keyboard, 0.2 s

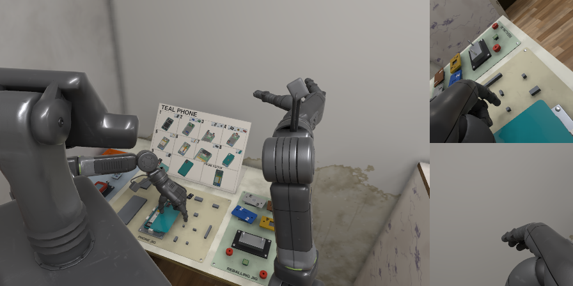R 157 223 566, -32 0 95, 94 -10 32, 96, tips 15 -12 123, 21 106 124, 4 106 125, -13 107 122, -28 104 102. L -108 773 723, -1 100 0, -93 -1 36, 55, tips 15 1 124, 15 -94 126, 6 -43 74, -10 -40 66, -22 -39 59. Base. Camera 814, 3 54 84, 100 -5 0

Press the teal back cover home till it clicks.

L> f5
